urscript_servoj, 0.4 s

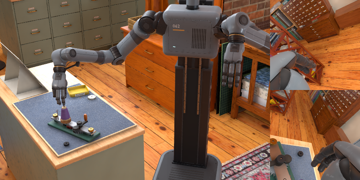R joints -7 40 37 98 62 -82 -35, 440 -593 184, 1 0 -100, 97 22 1, 52, tips 17 13 123, 27 81 125, 6 81 125, -13 40 66. L joints 44 64 -19 127 60 -98 53, 564 218 444, 0 1 -100, -100 1 0, 96, tips 17 13 122, 29 -106 123, 6 -107 125, -18 -107 121. Torso joints 719. Base. Camera 1977 254 1094, -85 -26 -45, -27 96 -3
servoj([-0.1277, 0.6934, 0.6403, 1.7161, 1.0765, -1.4274, -0.6174]) # right
rq_move(117) # right
set_thumb([0.017, 0.013, 0.123]) # right
set_index([0.027, 0.081, 0.125]) # right
set_middle([0.006, 0.081, 0.125]) # right
set_ring([-0.013, 0.040, 0.066]) # right
servoj([0.7733, 1.1248, -0.3231, 2.2241, 1.0390, -1.7166, 0.9190]) # left
rq_move(0) # left
set_thumb([0.017, 0.013, 0.122]) # left
set_index([0.029, -0.106, 0.123]) # left
set_middle([0.006, -0.107, 0.125]) # left
set_ring([-0.018, -0.107, 0.121]) # left
set_torso([0.719])
set_base([0.000, 0.000, 0.0000])

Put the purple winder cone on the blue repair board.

servoj([-0.1258, 0.6840, 0.6371, 1.6947, 1.0710, -1.4255, -0.6360]) # right
rq_move(116) # right
servoj([0.7723, 1.1253, -0.3237, 2.2263, 1.0378, -1.7167, 0.9204]) # left
set_base([0.000, 0.000, 0.0001])
